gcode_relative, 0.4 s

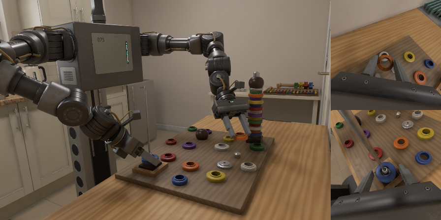R 486 -194 63, 25 68 -69, 94 -34 0, 70. L 704 12 121, 56 -45 -69, -62 -78 0, 44. Camera 989 -715 379, -61 76 -22, 78 62 -5

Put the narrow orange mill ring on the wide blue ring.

T1 G91 G1 X-8.7 Y-30.2 Z13.0 A0.0 B0.0 C0.0 S60.3
T2 G91 G1 X-23.0 Y-21.2 Z25.7 A-0.1 B0.3 C-2.7 S34.2
